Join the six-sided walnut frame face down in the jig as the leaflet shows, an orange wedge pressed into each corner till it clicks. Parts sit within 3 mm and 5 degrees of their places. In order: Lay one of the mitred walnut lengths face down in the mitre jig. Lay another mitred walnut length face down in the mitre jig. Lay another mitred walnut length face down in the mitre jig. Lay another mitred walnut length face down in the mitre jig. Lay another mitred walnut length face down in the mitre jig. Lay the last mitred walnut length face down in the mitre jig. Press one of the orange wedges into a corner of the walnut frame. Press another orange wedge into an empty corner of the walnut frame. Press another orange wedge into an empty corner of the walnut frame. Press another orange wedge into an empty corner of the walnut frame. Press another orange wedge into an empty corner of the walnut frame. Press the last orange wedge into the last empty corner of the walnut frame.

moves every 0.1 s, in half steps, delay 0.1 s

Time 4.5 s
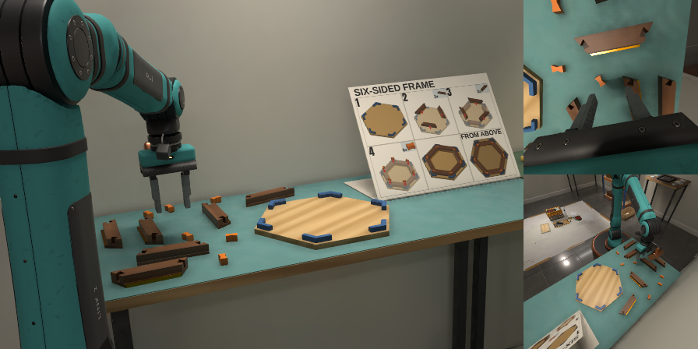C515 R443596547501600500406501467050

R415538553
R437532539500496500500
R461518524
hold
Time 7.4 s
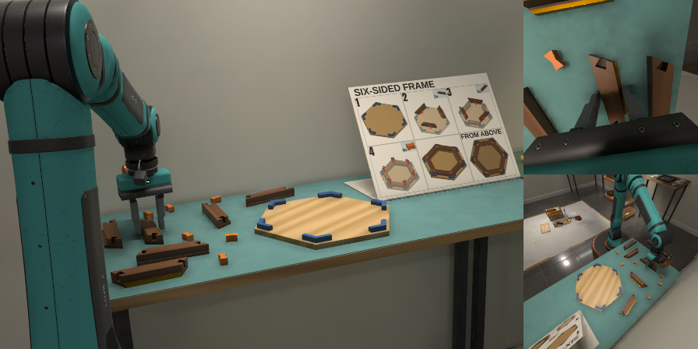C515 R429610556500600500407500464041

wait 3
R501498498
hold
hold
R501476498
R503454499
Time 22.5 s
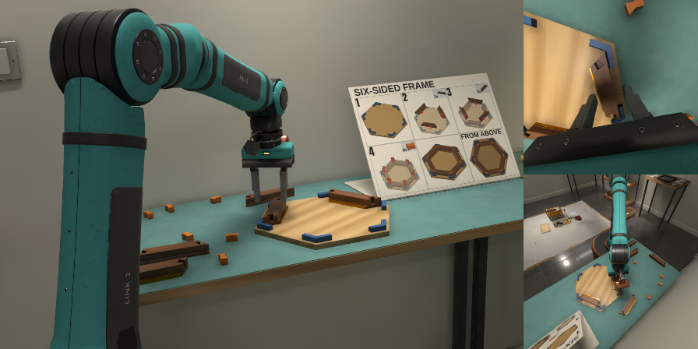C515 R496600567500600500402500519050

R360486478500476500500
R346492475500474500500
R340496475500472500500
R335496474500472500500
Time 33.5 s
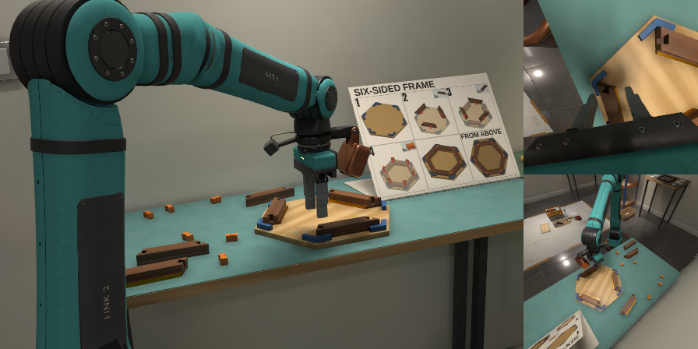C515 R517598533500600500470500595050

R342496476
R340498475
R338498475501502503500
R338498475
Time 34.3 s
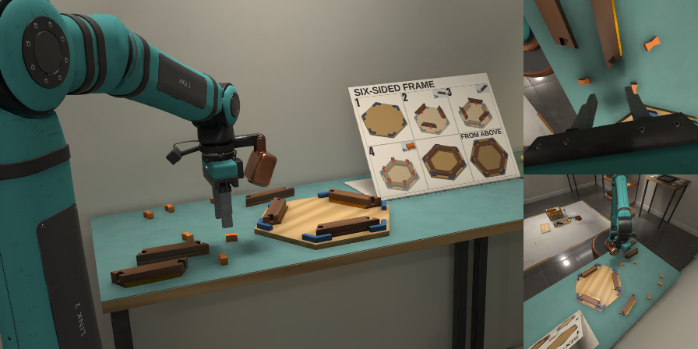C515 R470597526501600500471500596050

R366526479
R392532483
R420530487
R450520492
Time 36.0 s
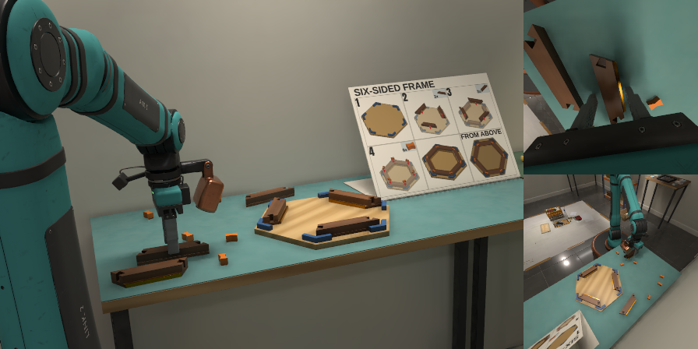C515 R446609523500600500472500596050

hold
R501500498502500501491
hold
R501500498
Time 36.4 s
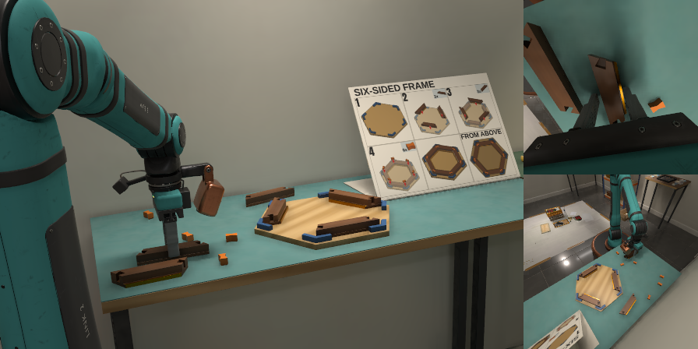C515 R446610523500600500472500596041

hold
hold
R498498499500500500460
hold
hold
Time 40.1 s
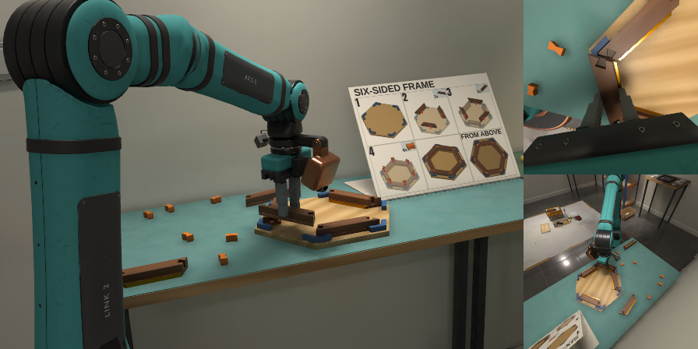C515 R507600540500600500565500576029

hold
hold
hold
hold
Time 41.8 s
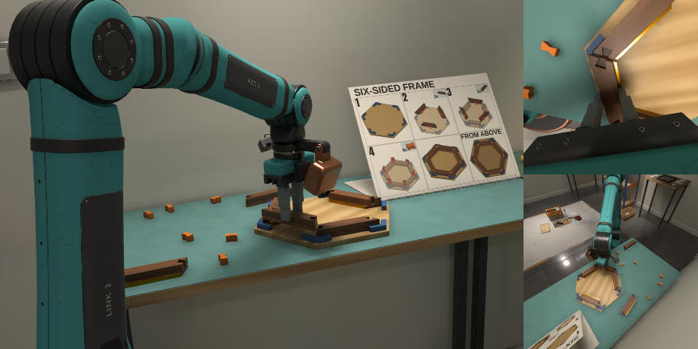C515 R507602540500600500567500574029

R501512501
R500514500
R500514500
R499514499
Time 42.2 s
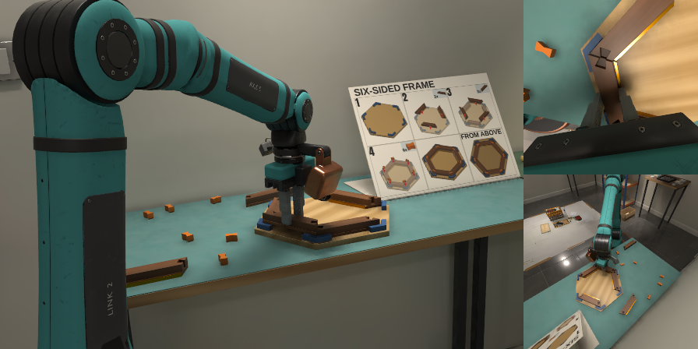C515 R508605541500600500567500574029

R499512499
R497510497
R497506497501500499514
R499502499500500500513
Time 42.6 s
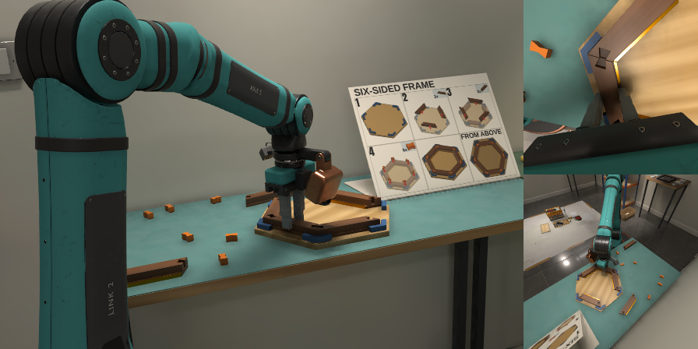C515 R508607541500600500567500574029

R499500499
R499498499500500500500
hold
hold
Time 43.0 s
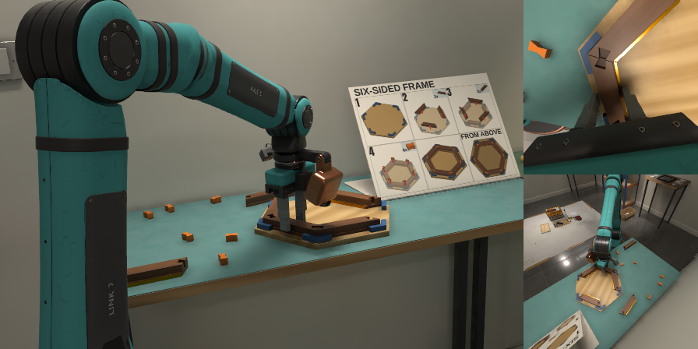C515 R508607541500600500567500574042

hold
R499476499
R496456496500498500508
R481438488500492500500
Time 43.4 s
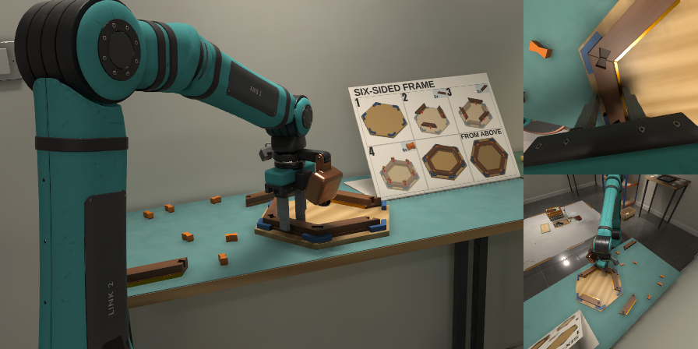C515 R508606541500600500567500574042

R462438475500484500500
R434452459500472500500
R412470446500462500500
R395486435500452500500
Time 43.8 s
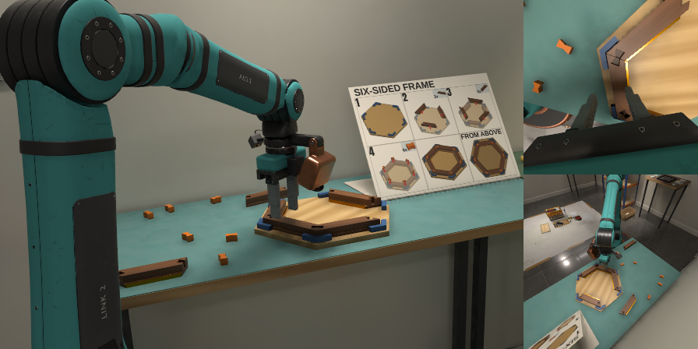C515 R502598537500600500560500580050

R386494429500448500500
R381498426500444500500
R378498424500444500500
R376498424500444500500
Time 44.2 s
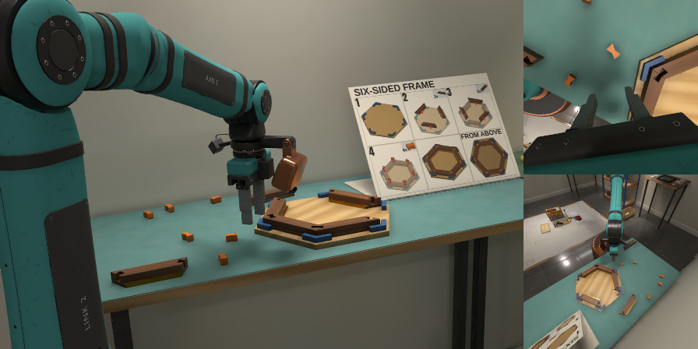C515 R486597527500600500537500593050

R377498423501444502500
R377498424501444502500
R376498423500444502500
R377498423500444500500
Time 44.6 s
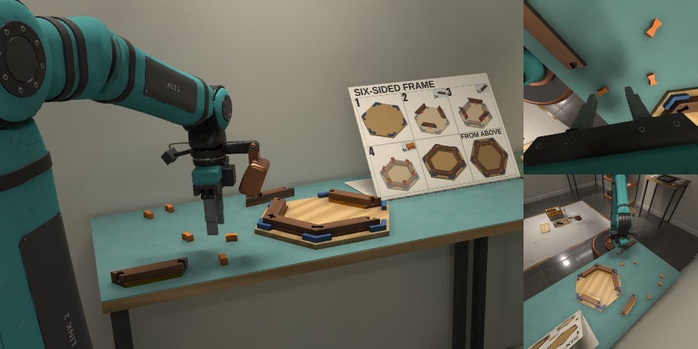C515 R465597515500600500505500600050

R378500424500444500500
R385512430500448502500
R397526436500452502500
R419532448500462502500
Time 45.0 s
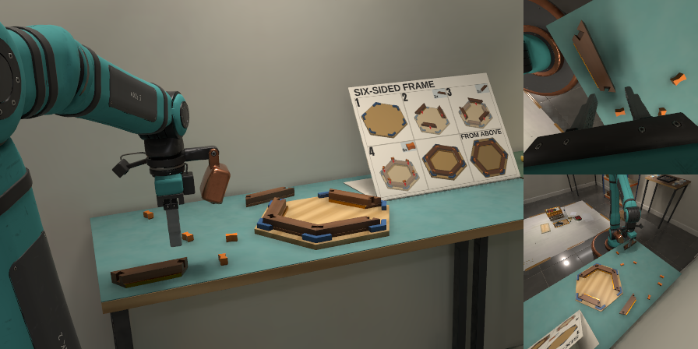C515 R450598505501600500481500598050

R439528461500472502500
R463518477
R481510487499492502500
hold
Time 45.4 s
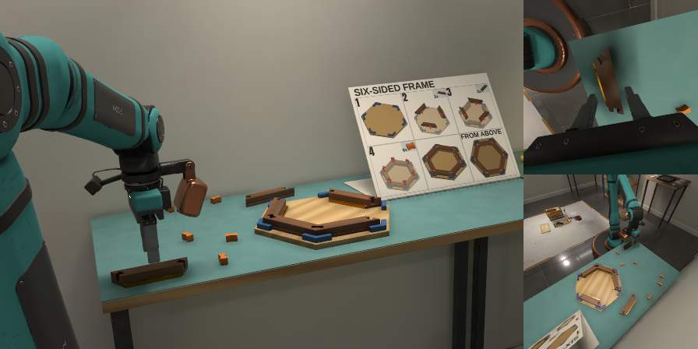C515 R440603500500600500466500594050

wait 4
R501498498
hold
hold
R501516498
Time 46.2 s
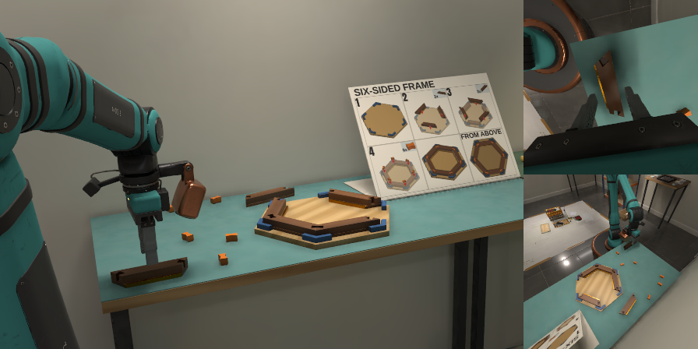C515 R440603499500600500466500594050

R503532499
R503542499
R501540498
R501526498
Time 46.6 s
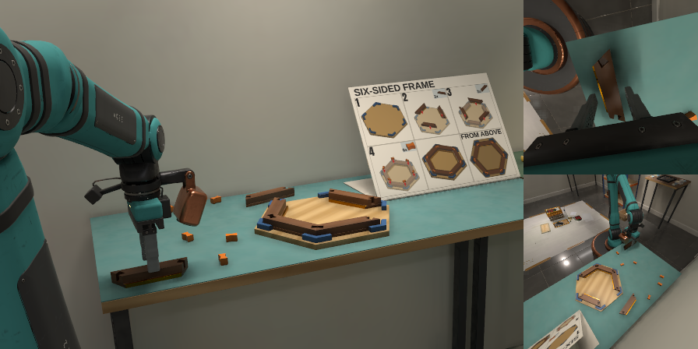C515 R440607500500600500466500594050

hold
hold
R499500497500500500491
R499500497
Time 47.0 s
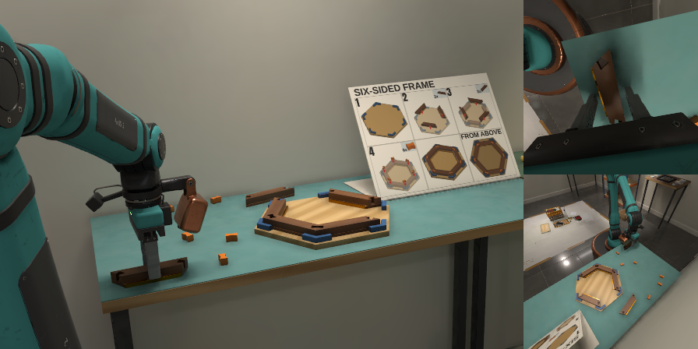C515 R440610499500600500466500594050

hold
R501500498
R500500500500500500460
hold
hold
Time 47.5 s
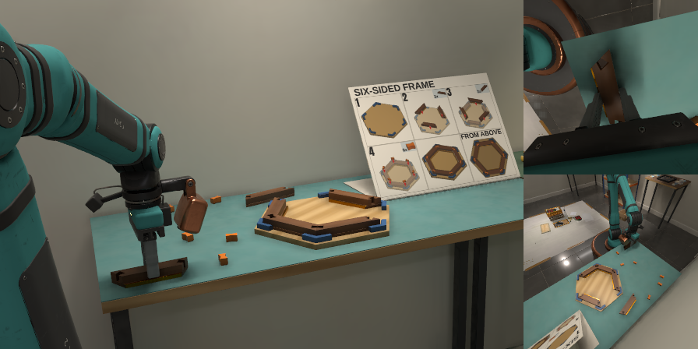C515 R440610499500600500466500594029

hold
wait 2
R501478498
R502456501
R514430514
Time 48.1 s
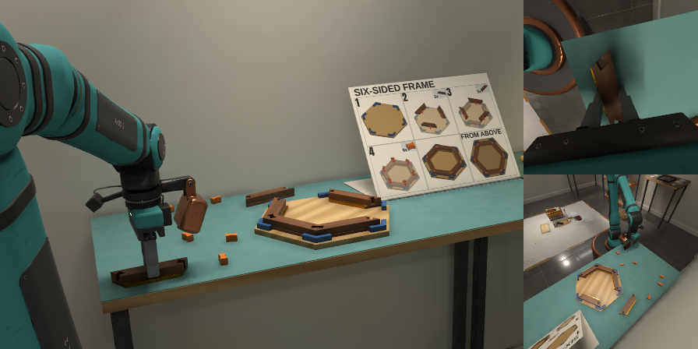C515 R440610500500600500466500594029

R531420533
R553434558
R571456579
R584478595
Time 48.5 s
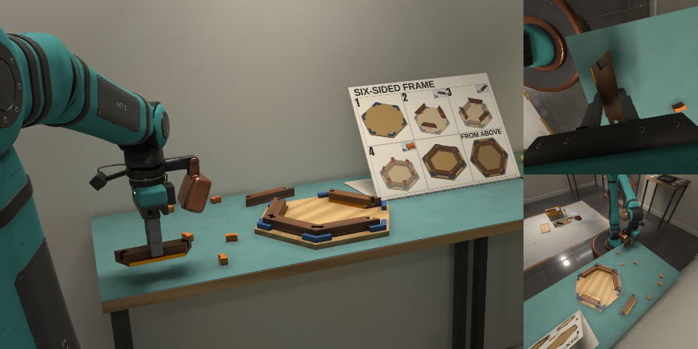C515 R445599505500600500466500594029

R594490605501502498500
R597496608
R600498611
R600498611
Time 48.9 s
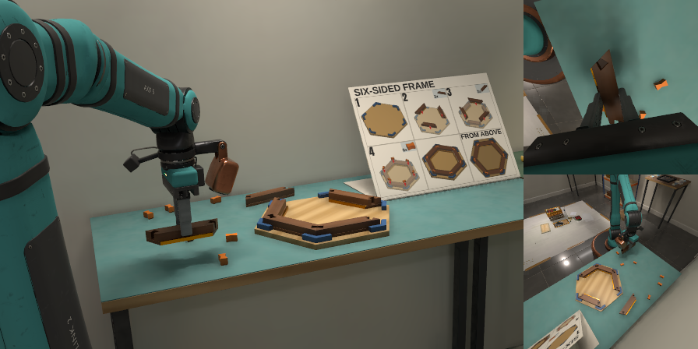C515 R458597520500600500466500594029

R600498612
R600498612501502498500
R600498612
R600498612
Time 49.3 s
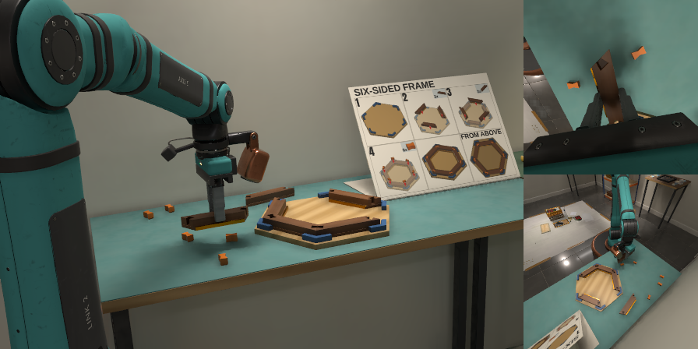C515 R471597535500600500466500594029

R599500611502502501500
R599498611
R599498613
R599498612501502498500
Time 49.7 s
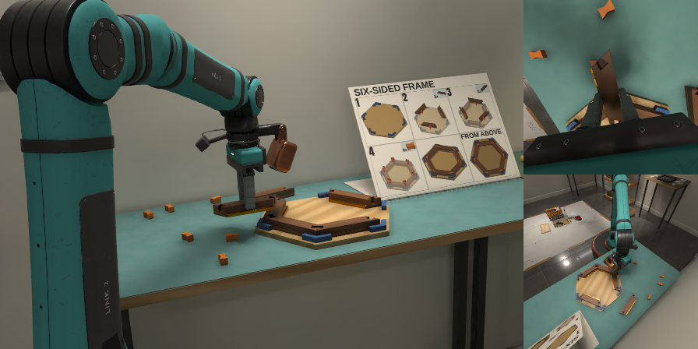C515 R486597552500600500467500595029

R599498612
R599498612501502498500
R596498610
R590502604
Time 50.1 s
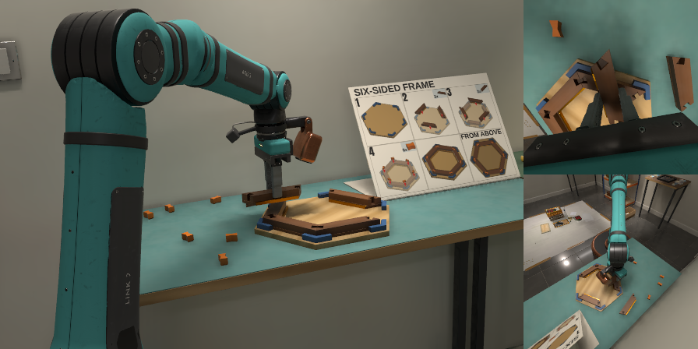C515 R501597569500600500468500595029

R581506592
R564512574
R547514554
R529510533
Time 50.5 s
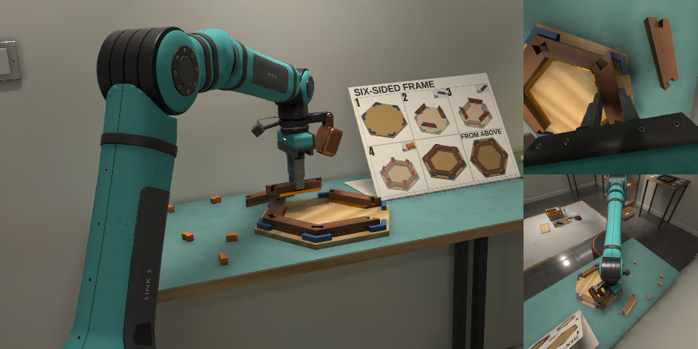C515 R514598584500600500468500595029

R514506515
hold
hold
hold
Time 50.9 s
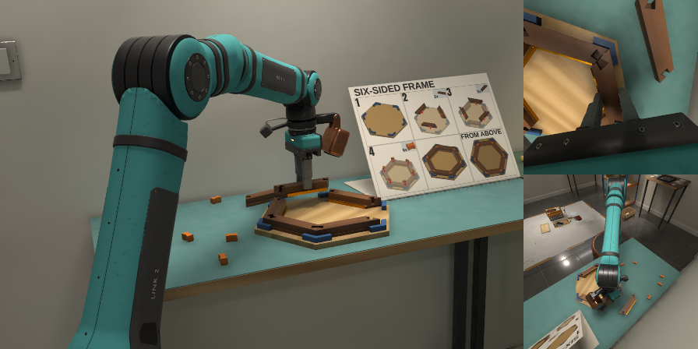C515 R518600588500600500468500595029

R501500498500502500500
R501504498
R501508498
R499512497
R499512497
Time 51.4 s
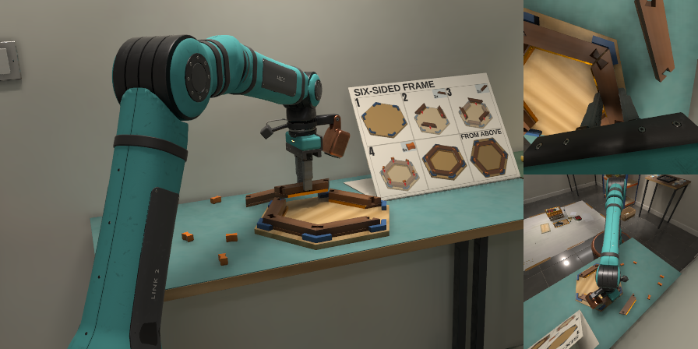C515 R518601588500600500469500595029

R499512496
R499512496
R499512496
R499514496
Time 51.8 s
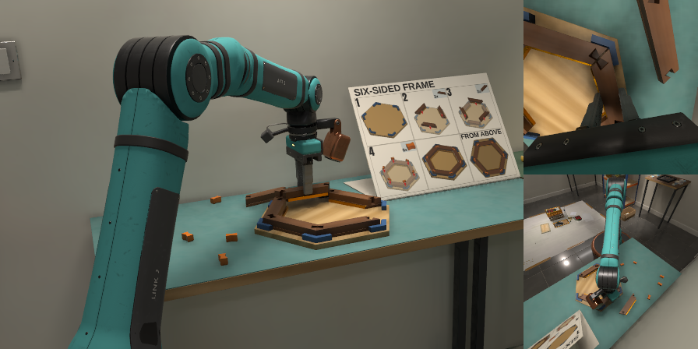C515 R518603588500600500469500595029

R499514496
R499514496
R499514497
R499510497
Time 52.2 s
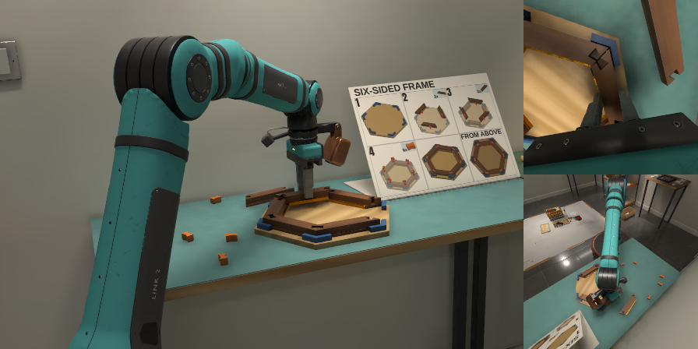C515 R518606588500600500469500595029

R498504499500500500515
R498500499500500500513
hold
hold
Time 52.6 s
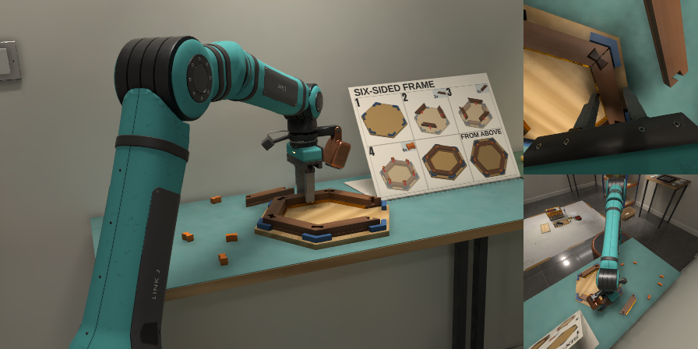C515 R518608588500600500469500595042

hold
hold
hold
R499498497
R499496497
R497496497
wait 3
R499494497
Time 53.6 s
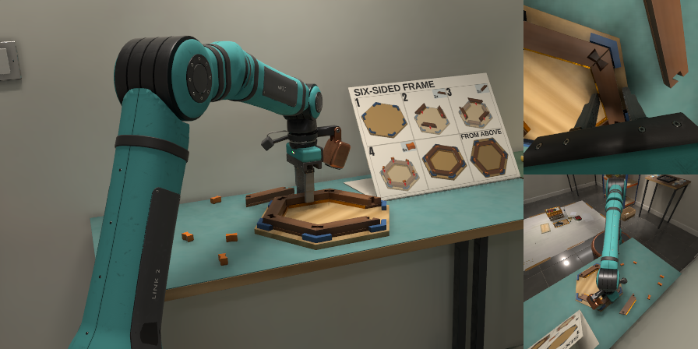C515 R518608587500600500469500595042

R499476497
R496454501500500500508
R481438513500496500500
R461436529500490500500
R434452554500482500500
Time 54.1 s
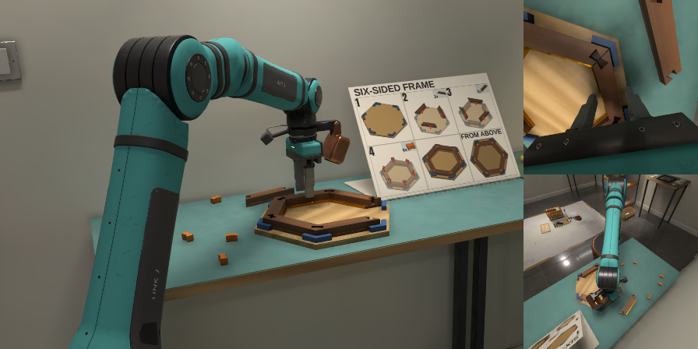C515 R517603588500600500469500595050

R412474572500476500500
R400502581500474500500
R402522577500474500500
R419528565502478501500
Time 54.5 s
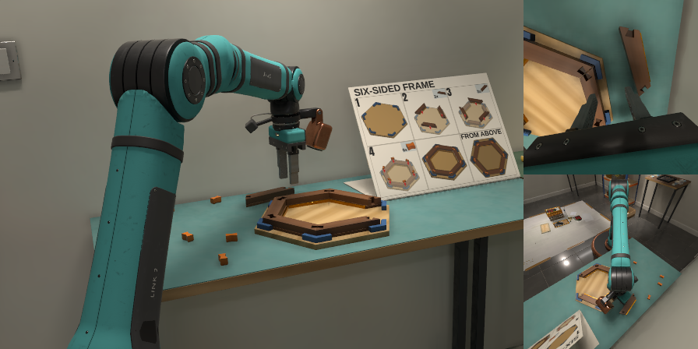C515 R505598599500600499458501591050

R437528547502484501500
R460516529502490501500
hold
hold
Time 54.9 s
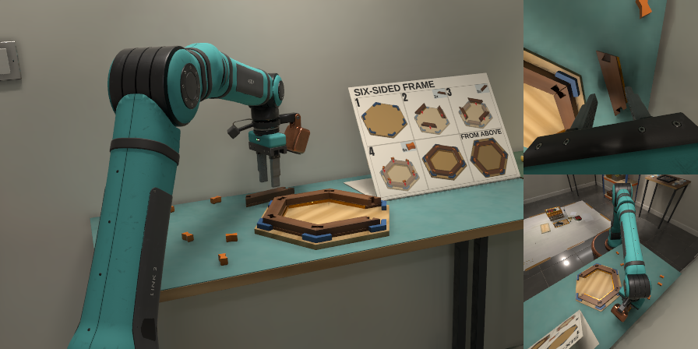C515 R496602606500600500451500587050

hold
hold
hold
R498514499
R498530499
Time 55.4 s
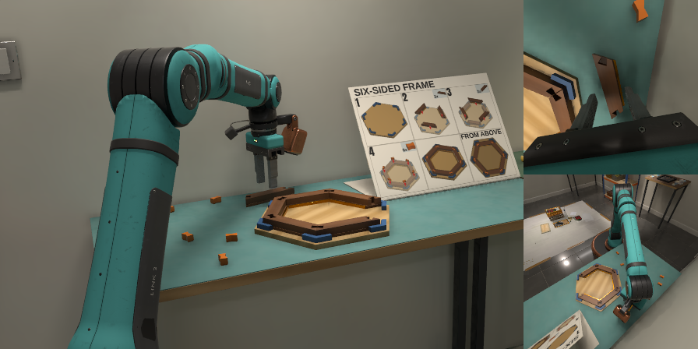C515 R495603606500600500450500586050

R498542499
R498540499
R498526496
hold
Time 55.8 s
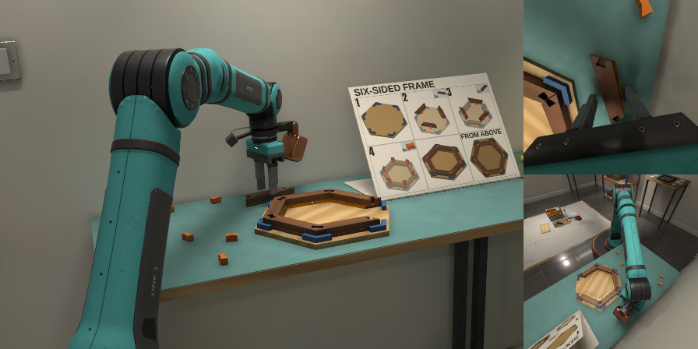C515 R495608607500600500450500586050

hold
R499498497500498500491
R498498499
R498500499
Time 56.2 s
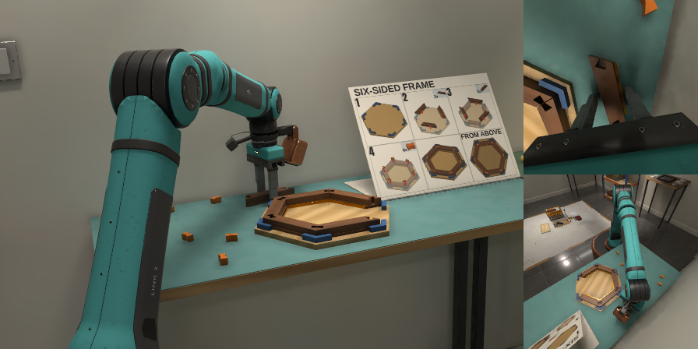C515 R495610606500600500450500586046

hold
R498498499501500498460
hold
hold
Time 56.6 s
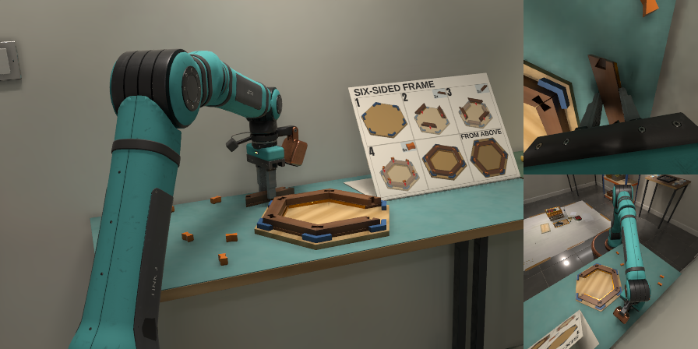C515 R495610607500600500449500586029

hold
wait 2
R499476497
R503454495
R517428482500494500500
